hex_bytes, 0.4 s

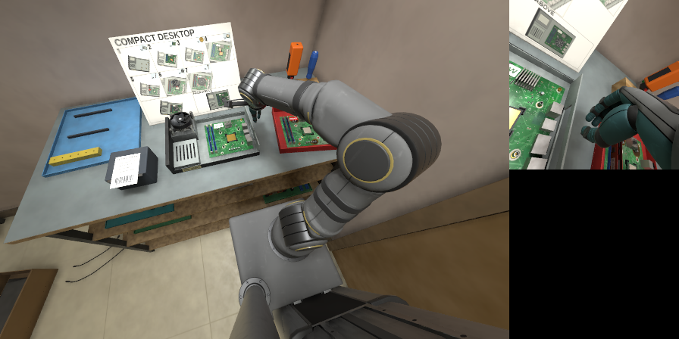R 4 448 481, 1 100 -4, 15 4 99, 9, tips 13 30 103, 17 51 104, 3 53 105. Base. Camera 535, 0 86 50, 100 0 0

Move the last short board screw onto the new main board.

3567788E67DD81BB6FCD8800800800800800800800800800800800800
